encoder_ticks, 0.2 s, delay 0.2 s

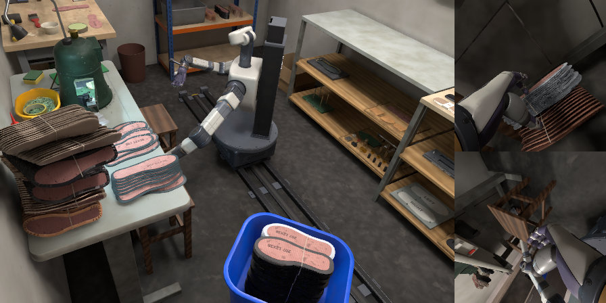R joints 43 39 -38 105 -71 61 -55, 519 -25 532, -3 95 31, 11 31 -94, 47, tips 15 16 124, 21 78 125, 4 77 125, -12 78 122, -27 80 110. L joints 49 68 -91 58 -8 -25 123, 554 706 195, 29 26 -92, -70 -60 -39, 89, tips 10 6 124, 22 -118 119, 4 -79 126, -14 -121 116, -31 -111 97. Torso joints 137. Base. Camera -209 1945 1706, 12 -75 -65, -97 -21 6
2540,2495,1620,3241,1239,2741,1423,47,15,16,124,21,78,125,4,77,125,-12,78,122,-27,80,110,2605,2820,1016,2712,1958,1761,3447,89,10,6,124,22,-118,119,4,-79,126,-14,-121,116,-31,-111,97,137,0,0,2048

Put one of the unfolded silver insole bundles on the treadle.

2541,2495,1619,3240,1239,2741,1423,47,15,16,124,21,78,125,4,78,125,-12,78,122,-27,80,109,2599,2829,1017,2737,1959,1747,3448,86,10,6,124,22,-120,118,4,-73,125,-14,-120,117,-31,-112,97,137,0,0,2048
